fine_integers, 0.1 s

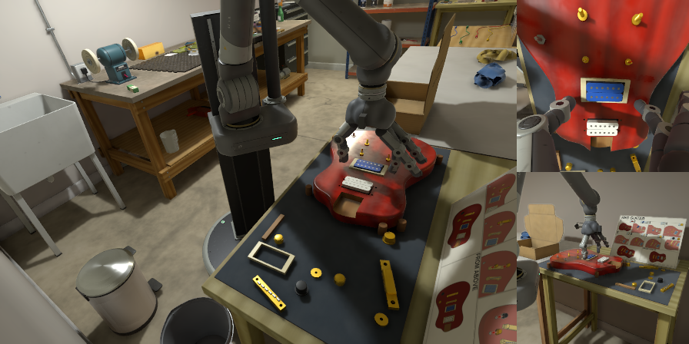R 433 264 942, 3 2 -100, 74 67 4, 105, tips 0 -60 177, 30 124 157, 0 68 181, -30 124 157. Base. Camera 995 -121 1386, -81 13 -58, 24 96 -11
43306,26363,94241,12647,28484,466,10484,0,-6035,17656,3034,12446,15702,0,6779,18059,-3034,12448,15691,0,0,0

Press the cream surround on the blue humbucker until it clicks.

45316,22151,95337,12390,27917,1217,10765,0,-6543,17538,3034,12501,15642,0,6379,17859,-3034,12466,15660,-4,0,0
